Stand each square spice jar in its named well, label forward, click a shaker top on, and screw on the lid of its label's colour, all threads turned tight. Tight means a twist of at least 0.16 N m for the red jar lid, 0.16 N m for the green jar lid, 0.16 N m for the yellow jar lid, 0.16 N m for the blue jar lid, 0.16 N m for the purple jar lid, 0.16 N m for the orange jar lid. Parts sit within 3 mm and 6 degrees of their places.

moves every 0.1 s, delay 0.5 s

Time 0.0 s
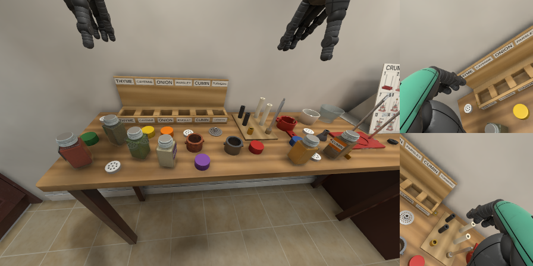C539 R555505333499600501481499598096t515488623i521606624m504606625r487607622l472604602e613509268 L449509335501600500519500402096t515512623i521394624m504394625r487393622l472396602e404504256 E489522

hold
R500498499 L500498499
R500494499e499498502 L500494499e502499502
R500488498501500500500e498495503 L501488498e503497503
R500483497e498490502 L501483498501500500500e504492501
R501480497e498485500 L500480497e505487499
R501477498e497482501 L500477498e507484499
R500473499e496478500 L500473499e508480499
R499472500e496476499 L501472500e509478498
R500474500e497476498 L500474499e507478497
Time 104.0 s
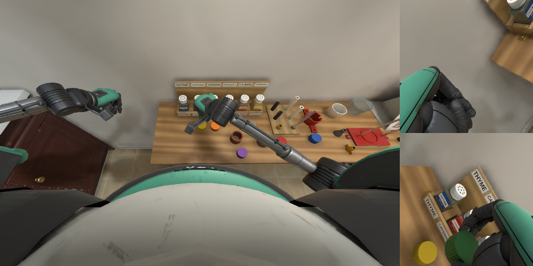C564 R511615333510598517451490587040t514518624i524572625m506574625r490542556l478542551e590588260 L418613331484598506466501406000t521456580i517453624m506457574r490460566l478461560e373530242 E500563

R560482503497505498500t501525494i499488497m500487496r500501499e538461486
R551484503498504499500t501520496i499490498m500490497
R538488502498503499500
R521493502r500501500
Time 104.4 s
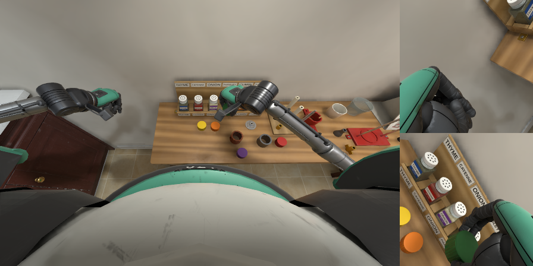C564 R533608334514598511459495591040t514518624i524572625m506574625r490542556l478542551e602581257 L418613331484598506466501406000t521456580i517453624m506457574r490460566l478461560e373530242 E500563

hold
hold
hold
hold
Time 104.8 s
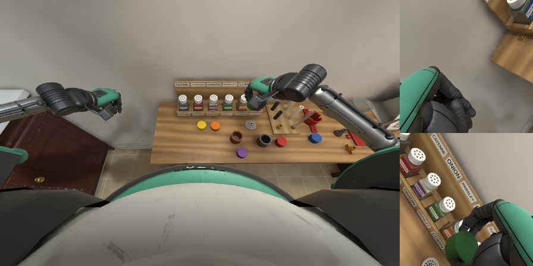C564 R557600335516599507464499593040t514518624i524571625m506574625r490543555l478542551e618564250 L418613331484598506466501406000t521456580i517453624m506457574r490460566l478461560e372530242 E500563

hold
B500499500
B500494500
B500486500
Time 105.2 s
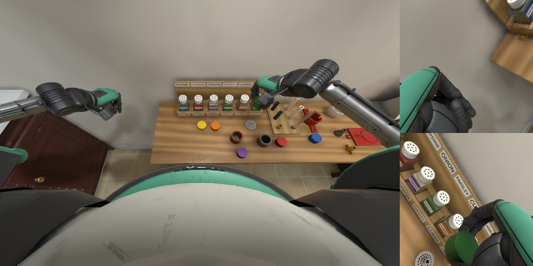C564 R559600335516598506465500594040t514518624i524571625m506574625r490543556l478542551e619562250 L418613331484598506466501406000t521456580i517453624m506457574r490460566l478461560e373530242 E500563

B500478501
B500471501
B500464501
B500458500
B500453501
B499449501
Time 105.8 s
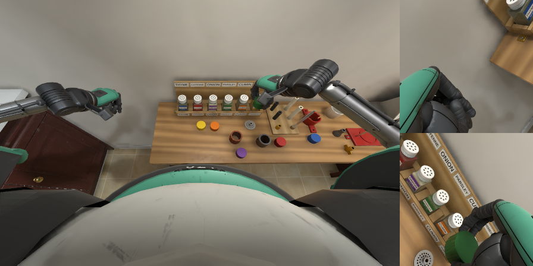C564 R559599335517598506465500594040t514518624i524571625m506574625r490543556l478542551e622563250 L419613331484599506466501406000t521456580i517453624m506457574r490460566l478461560e376530242 E500563

B499445501
B500442501
B500439501
B500438501
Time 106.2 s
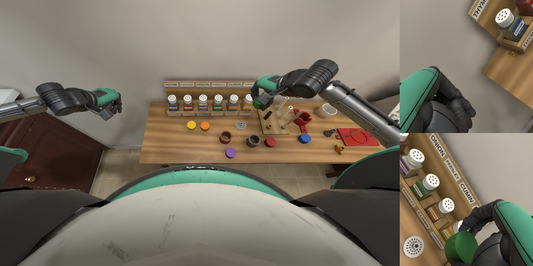C564 R559600335517598506465500594040t514518624i524571625m506574625r490543556l478542551e622563250 L418613331484598506466501406000t521456580i517453624m506457574r490460566l478461560e375530242 E500563

B499438501
B500439501
B500441501
B500444501
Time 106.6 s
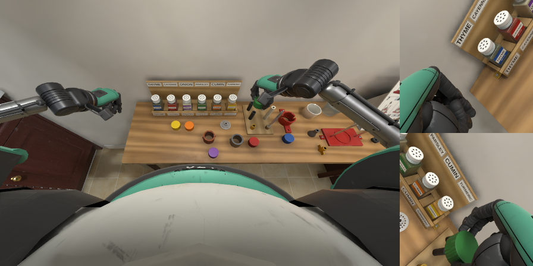C564 R559599335517598506465500594040t514518624i524571625m506574625r490543556l478542551e620563250 L418613331484598506466501406000t521456580i517453624m506457574r490460566l478461560e373530242 E500563

B500447501
B500451501
B500457501
B499463501
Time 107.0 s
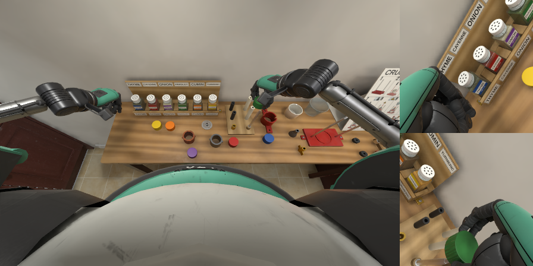C564 R559600335516598506465500594040t514518624i524571625m506574625r490543556l478542551e622563250 L418613331484598506466500406000t521456580i517453624m506457574r490460566l478461560e375530242 E500563

B500470500
B500477500
B500484500
B500491501
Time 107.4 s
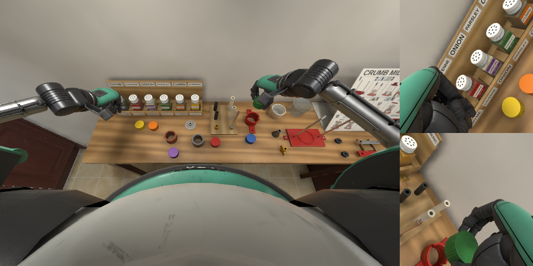C564 R559600335516598506465500594040t514518624i524571625m506574625r490543556l478542551e621563250 L418612331483598506466500406000t521456580i517453624m506457574r490460566l478461560e374530241 E500563

hold
hold
hold
hold
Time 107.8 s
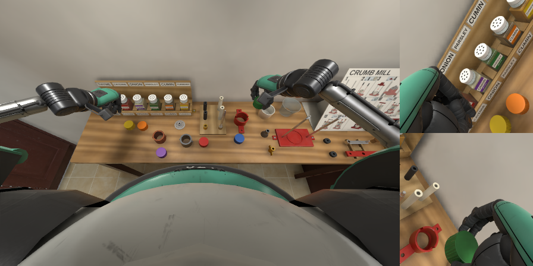C564 R559600335516598506465500594040t514518624i524571625m506574625r490543556l478542551e619563250 L418612331483598506466500406000t521456580i517453624m506457574r490460566l478461560e372530242 E500563

hold
R502500500 L504499499500501500500
R507500500 L515501494501505500500
R514500500 L528504488502511499500
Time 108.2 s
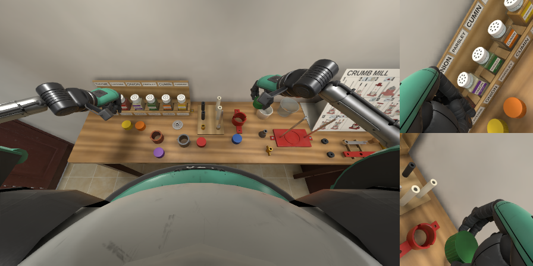C564 R559600335516598506465500594040t514518624i524571625m506574625r490543556l478542551e619563250 L418613331484598506466500406000t521456580i517453624m506457574r490460566l478461560e373530242 E500563

R523500499 L544507482504521498500
R530500499 L554508478505530497500
R533500500 L560508477505536496500
R532500500 L561509478505538494500
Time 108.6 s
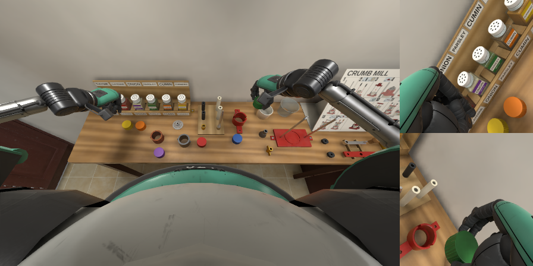C564 R559600335516598506465500594040t514518624i524571625m506574625r490543556l478542551e620562249 L419612330484598507465501406000t521456580i517453624m506457574r490460566l478461560e372530242 E500563

R525500500 L560509481504539493500
R517500500e505476495 L559509483503537493500
R509499501e501495496 L560508487503533493500
Re500501498 L563509488502527494500
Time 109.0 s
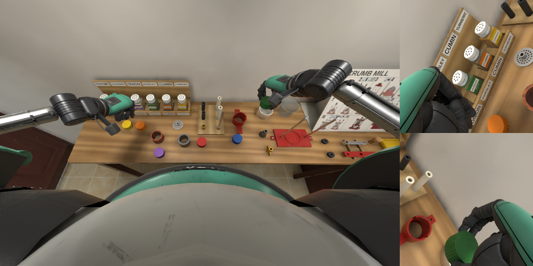C564 R568600335517598506465500594040t514518624i524571625m506574625r490543556l478542551e624554245 L435615324489598515442506418000t521456580i517453624m506457574r490460566l478461560e373532243 E500563

L565509491501517496500e521531540
L565509492e526536536
L565509495
R500500499 L565510497
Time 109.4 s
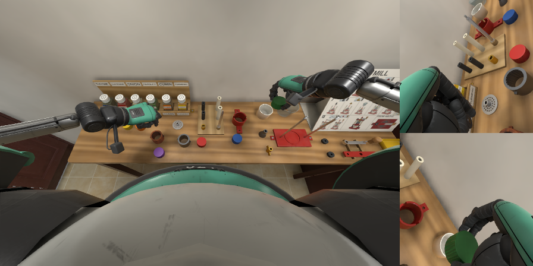C564 R578600335516598506465500594040t514518624i524571625m506574625r490543556l478542551e629539242 L459618317507597523410516459000t521456580i517453624m506457574r490460566l478461560e375539250 E500563

L565509500
L565509502
L564510505
L564511506
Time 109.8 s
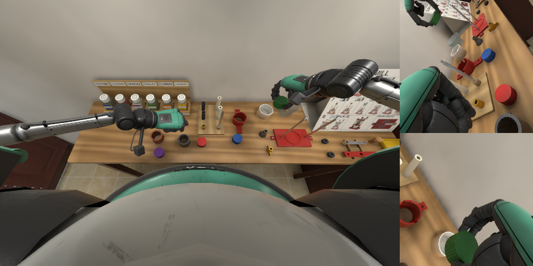C564 R579599335517598506465500594040t514518624i524571625m506574625r490543556l478542551e629539241 L486621312519596521404522484000t521456580i517453624m506457574r490460566l478461560e383551265 E500563

L563512508
L562513509
L552514509
L539514508
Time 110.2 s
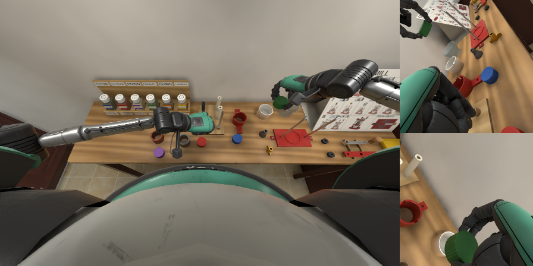C564 R579599335517598506465500594040t514518624i524571625m506574625r490543556l478542551e629539241 L515626312519596520404522484000t521456580i517453624m506457574r490460566l478461560e406573278 E500563

L520510505
hold
L499501501
hold
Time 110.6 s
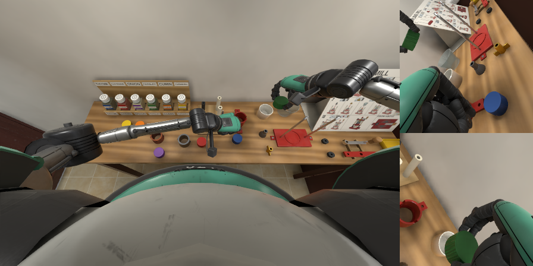C564 R579599335517598506465500594040t514518624i524571625m506574625r490543556l478542551e629539241 L541631315519596521404522484000t521456580i517453624m506457574r490460566l478461560e429581283 E500563

R500500500
hold
Rt503521495i498490497
L499500501
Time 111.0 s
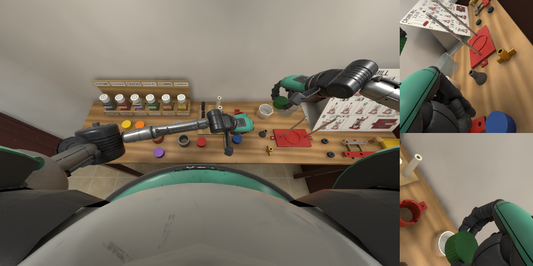C564 R579599335517598506465500594040t514518624i524571625m506574625r490543556l478542551e628539241 L549634317519596521404522484000t521456580i517453624m506457574r490460566l478461560e435582284 E500563

hold
hold
hold
Lt500499501i500497501
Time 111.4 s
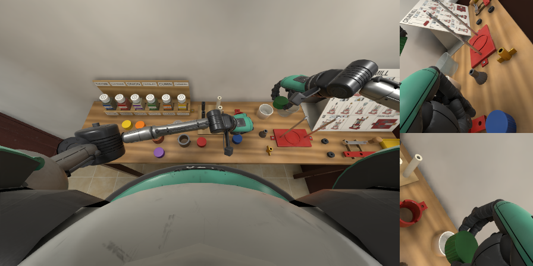C564 R579600335517598506465500594040t514518624i524571625m506574625r490543556l478542551e628539241 L549634317519596521404522484000t521456580i517453624m506457574r490460566l478461560e435582283 E500563

Rt501521496m501491498 Lt499501515i499484504m499499510
Lt497516537i500465505m499491530
Lt495545541i504454501m499464546
Lt496550528i505462498m501440539l501500500
Lt497540508i504472495m501453520
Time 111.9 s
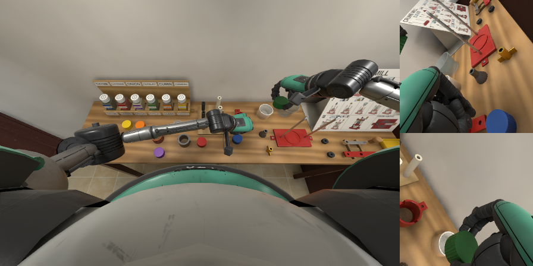C564 R579599335517598506465500594040t515518624i524572625m506573625r490543556l478542551e629539241 L549635317519596521404523484000t521456580i517453624m506457574r490460566l478461560e435582284 E500563

Lt499520498i504484496m501470503
Lm501489500
Lm500493500
hold
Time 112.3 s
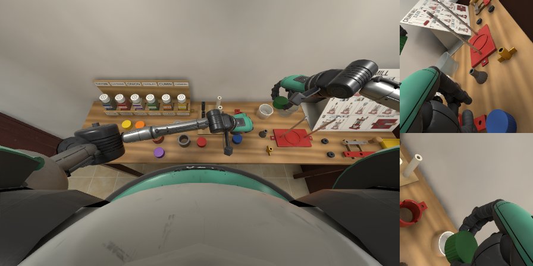C564 R579599335517598506465500594040t515518624i524572625m507574625r490543556l478542551e629539241 L548635317519596521404522484021t518471616i518422629m505448605r490460566l478461560e435582284 E500563

L500502499t500495502i500506501m500506500
L500508499t500489502i500511501m500512500
L500513499t500489501i500511500
L500515499t500489500m500511500
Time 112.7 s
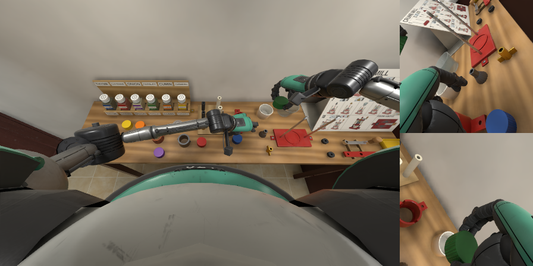C564 R579599335517598506465500594040t515518624i524572625m507574625r490543556l478542551e629539241 L548635317519596521404522484096t515512623i523395625m506395626r490460566l479461560e435582284 E500563

L499515499i500507499m500511500
L499515499i500504500m500505500
L500515499t500497498i500505500m500505499
L500514499t500501500i500502500
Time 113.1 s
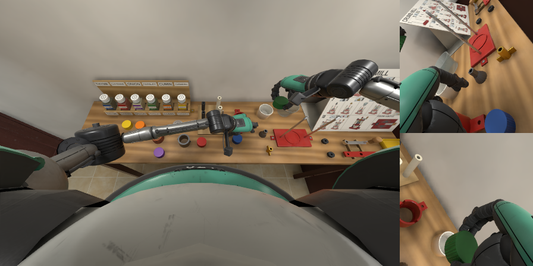C564 R579599335517598506465500594040t515518624i524572625m507574625r490543556l478542551e629539241 L548637317519596521404522483088t515506625i524405627m506402626r490460566l479461560e436583283 E500563

L500514500t500495500i500505500m500506499r500500498l500499498
L500514500i500502500m500501500r501500500l500499500
L500514500m500501500
L499514500t500499500m500498501r500500501l501500501
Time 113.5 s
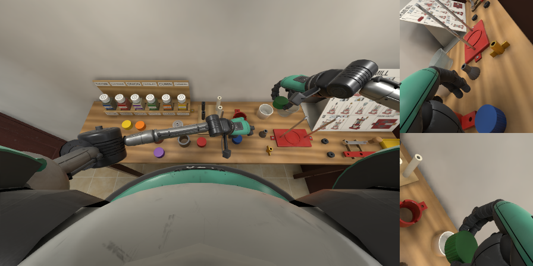C564 R579599335517598506465500594040t515518624i524572625m507574625r490543556l478542551e629539241 L548642317519596521404522483069t515496625i524412625m506413626r490460566l479461560e436584282 E500563

L500511500
hold
L499505500t500499500
Lt501499500
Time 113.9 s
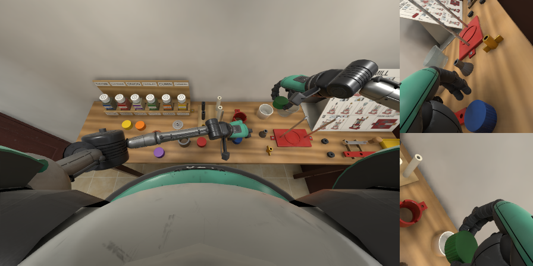C564 R579599335517598506465500594040t515518624i524572625m507574625r490543556l478542551e629539241 L548649316519596521404522483061t515492624i524416625m506417625r490460566l478461559e438586280 E500563

Lt502499500
Lt501494500i500505500m500505500
Lt501489500i500511500m500511500
Lt501487501i500512500m500512500
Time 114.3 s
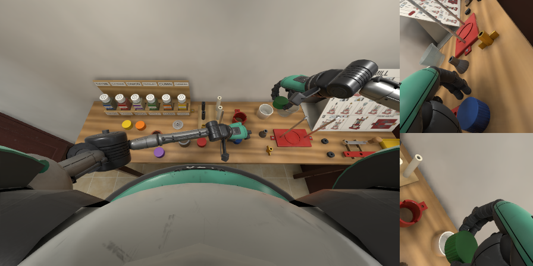C563 R579599336517598506465500594040t515518624i524572625m507574625r490543556l478542551e629539242 L549651317519596521404522483062t514492624i524416625m506415626r490460566l479461560e440586280 E500563

Lt501488501i500512500m500513500
Lt502489500i500505500m500506500
Lt502492499i500503499m500503498r500500499l500500499
Rt500521496i498490498m499490497 Lt503481496i499508498m500507496r500500497l500500497
Lt504471492i498513496m500513494
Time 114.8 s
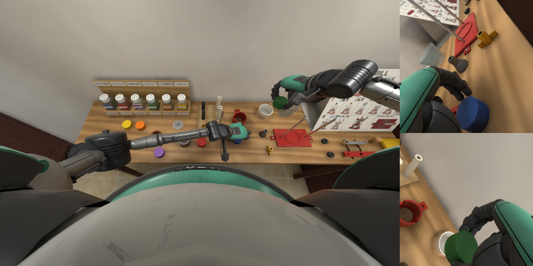C564 R579599335517598506465500594040t515518624i524572625m507574625r490543556l478542551e629539241 L549652317518596521404522483050t513488624i524423626m506422626r490460566l479461560e440586280 E500563

L499496500m500513496r500500497l501500497
L497482499500498500500t504470493i498516497m499515496r500500497l501500498
L489466497500495499500t503474494i498515497m499514496r500500497l501499498e480498497
L473457493500490499500t502480496i499512498m500511497r500500497l500500498e466501487
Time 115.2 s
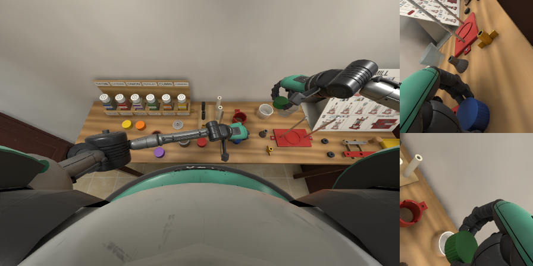C564 R579599335517598506465500594040t515518624i524572625m507574625r490543556l478542551e629539241 L549652317518596521404522483042t513484625i524427626m506427626r490460566l479461559e439586280 E500563

L457457491500485500500t502477495r500500497l500500498
L445465490500480500500t502474494i498513497m500512497l500500498
L439473491500477500500t503471493i498514497m500513496r500499498l500499498
L435481494500475500500t503470492i498515496m500514495r500499498l500499498
